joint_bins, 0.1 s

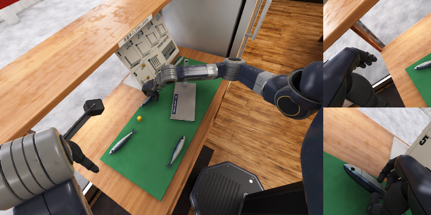R joints 33 70 -75 78 43 -71 49, 636 -154 31, 1 7 -100, 100 -8 0, 12, tips 18 27 107, 17 65 109, 6 44 66, -9 40 59, -21 40 53. L joints 42 96 -41 83 65 -109 29, 536 254 325, 0 0 -100, -100 0 0, 96, tips 15 12 123, 21 -106 124, 4 -106 125, -13 -107 122, -28 -104 102. Torso joints 466. Base. Camera 262 223 695, 36 -43 -83, -85 -51 -10

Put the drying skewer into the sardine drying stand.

125 129 126 137 126 122 137 0 128 128 128 128 128 128 128 128 127 128 128 128 128 128 127 128 128 128 128 128 128 128 255 128 128 128 128 128 128 128 128 128 128 128 128 128 128 128 128 128 128 128
